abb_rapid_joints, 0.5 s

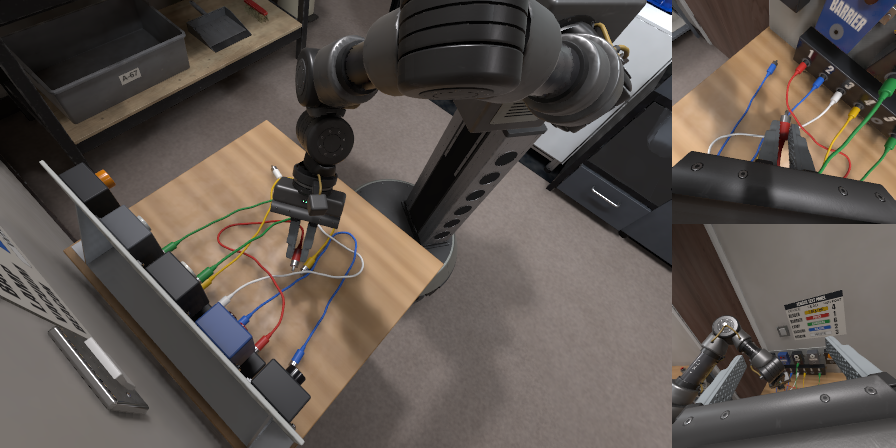R joints 115 40 -51 141 -61 -20 -23, 410 -44 544, 57 82 -7, 81 -58 -8, 110. L joints 120 17 -142 119 -70 -7 64, 512 343 114, 24 49 -84, 90 -44 0, 14. Torso joints 697. Base. Camera 592 605 699, -23 -45 -86, -96 23 14
T_ROB_R: MoveAbsJ [114.8,39.8,-51.5,141.4,-61.1,-19.7,-23.1], vmax, fine, tool0;
T_ROB_R: g_MoveTo 110.0;
T_ROB_L: MoveAbsJ [120.2,17.5,-142.4,118.5,-70.5,-6.7,64.0], vmax, fine, tool0;
T_ROB_L: g_MoveTo 13.6;
Set_torso [697.1];
Set_base [0.0,0.0,0.0];

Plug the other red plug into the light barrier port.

T_ROB_R: MoveAbsJ [114.5,40.1,-51.4,141.3,-60.9,-19.6,-23.4], vmax, fine, tool0;
T_ROB_L: MoveAbsJ [118.8,43.6,-132.6,116.1,-70.2,-27.4,13.8], vmax, fine, tool0;
T_ROB_L: g_MoveTo 0.0;
